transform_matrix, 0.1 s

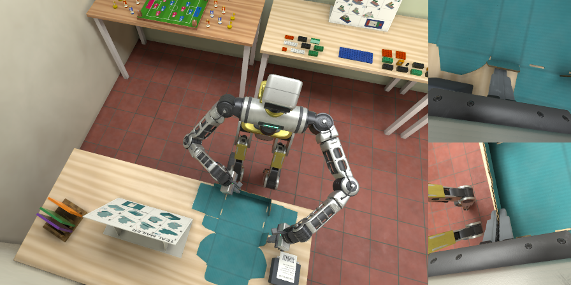R 368 -85 834, 3 51 -86, 100 -6 1, 3. L 573 109 842, 19 -49 -85, -97 5 -24, 0. Base. Camera 752 -83 2188, -41 -13 -90, -24 97 -2
right matrix: 0.047 0.998 0.035 0.368 0.859 -0.058 0.509 -0.085 0.510 0.006 -0.860 0.834; gripper: 0.003
left matrix: -0.166 -0.968 0.187 0.573 -0.867 0.053 -0.495 0.109 0.469 -0.244 -0.849 0.842; gripper: 0.000
base: 0.000 0.000 0.000

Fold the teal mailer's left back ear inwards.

right matrix: 0.046 0.999 0.027 0.368 0.863 -0.053 0.503 -0.085 0.503 0.000 -0.864 0.832; gripper: 0.000
left matrix: -0.148 -0.968 0.201 0.572 -0.911 0.054 -0.410 0.076 0.386 -0.244 -0.890 0.841
